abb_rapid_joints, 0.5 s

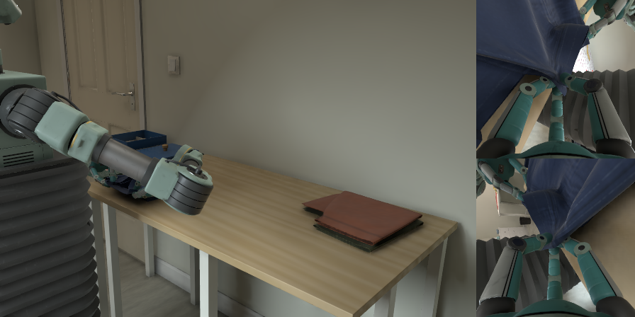R joints 50 48 -66 109 -89 67 -66, 391 -66 41, -19 80 -57, -10 -59 -80, 2, tips 0 -14 146, 1 4 147, -8 2 148. L joints 44 51 -60 107 -85 70 -80, 390 95 38, -18 -83 -52, 4 -54 84, 4, tips 0 17 148, 3 -5 147, -8 -1 149. Torso joints 325. Base. Camera -354 -1181 519, 71 65 -27, 68 -73 1
T_ROB_R: MoveAbsJ [49.7,47.6,-66.1,109.0,-89.2,67.2,-66.4], vmax, fine, tool0;
T_ROB_R: g_MoveTo 1.6;
T_ROB_R: Set_thumb [0.0,-14.1,145.7];
T_ROB_R: Set_index [1.1,4.1,146.6];
T_ROB_R: Set_middle [-7.8,1.5,148.4];
T_ROB_L: MoveAbsJ [43.8,50.7,-60.0,106.9,-85.1,70.0,-79.9], vmax, fine, tool0;
T_ROB_L: g_MoveTo 4.2;
T_ROB_L: Set_thumb [0.0,16.6,148.3];
T_ROB_L: Set_index [2.8,-4.6,146.9];
T_ROB_L: Set_middle [-8.2,-1.3,149.4];
Set_torso [324.9];
Set_base [0.0,0.0,0.0];

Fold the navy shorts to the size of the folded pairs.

T_ROB_R: MoveAbsJ [49.8,47.9,-66.1,109.0,-89.2,67.3,-66.5], vmax, fine, tool0;
T_ROB_R: g_MoveTo 40.4;
T_ROB_R: Set_thumb [0.0,13.3,127.3];
T_ROB_R: Set_index [-31.0,-18.4,111.8];
T_ROB_R: Set_middle [31.3,-18.2,111.5];
T_ROB_L: MoveAbsJ [42.2,52.1,-58.9,105.6,-82.7,70.8,-85.5], vmax, fine, tool0;
T_ROB_L: g_MoveTo 0.0;
T_ROB_L: Set_thumb [0.0,8.3,144.8];
T_ROB_L: Set_index [-1.6,1.0,143.6];
T_ROB_L: Set_middle [3.8,2.3,143.3];
Set_base [-0.2,0.0,0.0];
